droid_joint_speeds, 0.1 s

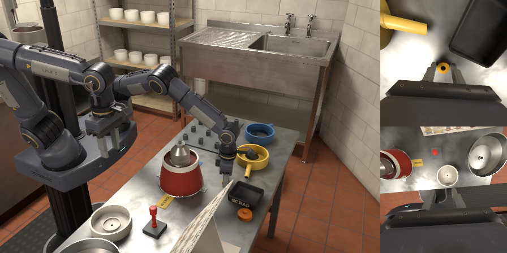R joints 2 5 14 101 -21 78 16, 402 -229 316, 0 0 -100, 1 -100 0, 40. L joints -22 75 -41 58 23 57 10, 634 138 14, -1 0 -100, 27 -96 0, 38. Torso joints 494. Base. Camera 977 -809 839, -41 77 -50, 88 47 -1

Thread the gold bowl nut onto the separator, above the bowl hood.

[0.00, 0.00, 0.00, 0.00, 0.00, 0.00, 0.00, 0.64, 0.00, 0.00, 0.00, 0.00, 0.00, 0.00, 0.00, 0.78, 0.000, 0.000, 0.000, 0.00]
